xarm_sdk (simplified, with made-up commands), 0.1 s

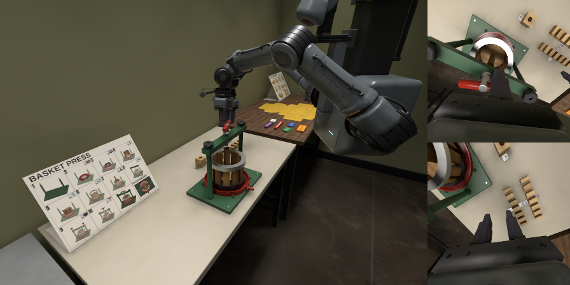R 472 -310 251, 0 1 -100, 65 -76 0, 32. L 501 -87 320, 0 0 -100, -21 -98 0, 0. Base. Camera 465 823 664, 8 -90 -44, -100 -8 -2
right.set_servo_cartesian([471.7, -310.4, 251.5, -180.0, -0.4, 40.3])
right.set_gripper_position(293)
left.set_servo_cartesian([500.6, -86.8, 319.7, -179.9, -0.1, -12.4])
left.set_gripper_position(0)
base.move(0.0, 0.0, 0.0)

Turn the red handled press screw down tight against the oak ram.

right.set_servo_cartesian([471.3, -309.9, 251.2, -179.9, -0.4, 40.3])
left.set_servo_cartesian([472.9, -89.9, 318.7, -179.9, -0.1, -8.4])
base.move(-0.1, -0.1, 0.0)
